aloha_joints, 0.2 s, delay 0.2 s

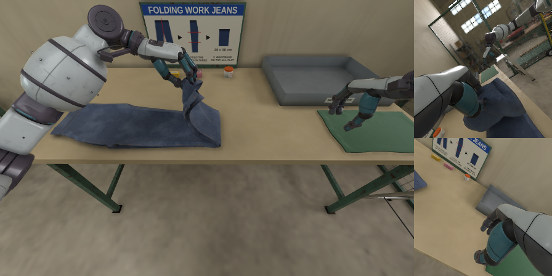R joints 66 89 -30 125 67 -64 41, 625 -440 971, 1 0 -100, 100 -1 1, 56, tips 21 20 153, 30 96 155, 6 97 155. L joints 91 40 -41 97 110 -74 -44, 726 75 1027, 0 -40 -92, -1 92 -40, 0, tips 21 -53 150, 29 -73 154, 5 -72 153. Torso joints 365. Base. Head 0 49. Camera 235 0 1312, 66 0 -75, 0 -100 0
[1.583, 0.706, -0.723, 1.694, 1.927, -1.286, -0.769, 0.00, 0.021, -0.053, 0.150, 0.029, -0.073, 0.154, 0.005, -0.072, 0.153, 1.152, 1.546, -0.522, 2.182, 1.178, -1.117, 0.716, 0.47, 0.021, 0.020, 0.153, 0.030, 0.096, 0.155, 0.006, 0.097, 0.155, 0.365, 0.000, 0.000, 0.000, 0.001, 0.849]

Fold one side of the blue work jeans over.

[1.433, 0.778, -0.626, 1.647, 2.062, -1.278, -0.966, 0.00, 0.025, -0.077, 0.139, 0.029, -0.053, 0.146, 0.007, -0.064, 0.149, 1.153, 1.545, -0.522, 2.182, 1.178, -1.120, 0.715, 0.47, 0.021, 0.020, 0.153, 0.030, 0.097, 0.155, 0.006, 0.097, 0.155, 0.364, 0.000, 0.000, 0.000, 0.000, 0.849]
